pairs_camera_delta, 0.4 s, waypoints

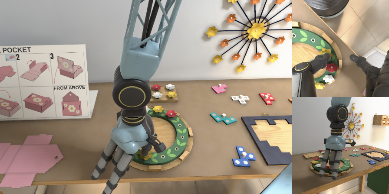R -32 189 597, -1 77 63, -72 44 -54, 54, tips 0 -40 176, 30 124 157, 0 37 178, -30 122 160. Camera 593, -1 -77 -64

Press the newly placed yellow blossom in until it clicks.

position x=+0 y=+7 z=+6 rotation rx=-0.4 ry=-0.3 rz=+0.5 grip=+1 thumb thumb_x=+0 thumb_y=+0 thumb_z=+0 index index_x=+0 index_y=-1 index_z=+0 middle middle_x=+0 middle_y=-1 middle_z=+0 ring ring_x=+0 ring_y=+3 ring_z=-3
